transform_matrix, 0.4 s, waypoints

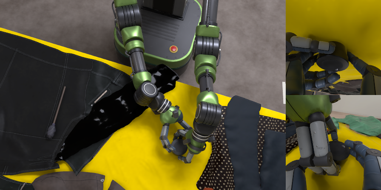R 817 309 39, 79 57 -23, 61 -78 15, 56, tips 0 -35 146, 12 34 146, -12 43 147. L 823 311 19, 11 -37 -92, 91 42 -5, 52, tips 0 36 145, 12 -33 146, -12 -34 146. Camera 1182 262 1398, -35 -10 -93, -31 95 1
right matrix: 0.091 0.606 0.790 0.817 0.257 -0.781 0.570 0.309 0.962 0.151 -0.227 0.039; gripper: 0.056; thumb: 0.000 -0.035 0.146; index: 0.012 0.034 0.146; middle: -0.012 0.043 0.147
left matrix: -0.405 0.907 0.112 0.823 0.832 0.417 -0.365 0.311 -0.378 -0.055 -0.924 0.019; gripper: 0.052; thumb: 0.000 0.036 0.145; index: 0.012 -0.033 0.146; middle: -0.012 -0.034 0.146

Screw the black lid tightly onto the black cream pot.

right matrix: 0.140 0.448 0.883 0.818 0.233 -0.881 0.411 0.312 0.962 0.149 -0.228 0.036; gripper: 0.019; thumb: 0.000 -0.011 0.138; index: 0.012 0.017 0.142; middle: -0.012 0.023 0.144
left matrix: -0.406 0.907 0.110 0.823 0.832 0.417 -0.366 0.311 -0.378 -0.057 -0.924 0.017; gripper: 0.038; thumb: 0.000 0.013 0.139; index: 0.012 -0.016 0.142; middle: -0.012 -0.013 0.140
